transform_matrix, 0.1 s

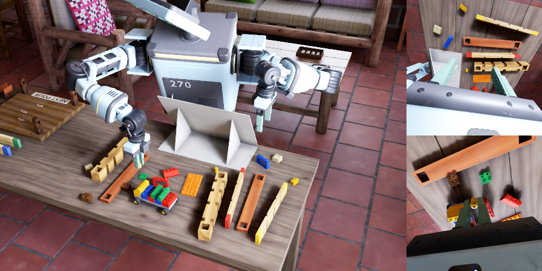R 465 -140 113, 1 -2 -100, -95 31 -1, 14. L 380 339 313, 1 -1 -100, 97 -26 1, 75. Base. Camera 1763 433 1244, -79 -19 -58, -21 98 -2
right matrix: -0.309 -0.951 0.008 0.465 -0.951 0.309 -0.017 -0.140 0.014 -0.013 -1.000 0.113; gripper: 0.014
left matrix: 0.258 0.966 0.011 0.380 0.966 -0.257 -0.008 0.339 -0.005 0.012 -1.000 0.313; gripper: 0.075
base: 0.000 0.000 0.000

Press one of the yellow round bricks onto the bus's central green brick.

right matrix: -0.284 -0.959 0.016 0.494 -0.959 0.284 -0.013 -0.096 0.008 -0.019 -1.000 0.115; gripper: 0.000
left matrix: 0.258 0.966 0.009 0.380 0.966 -0.258 -0.009 0.340 -0.006 0.011 -1.000 0.313
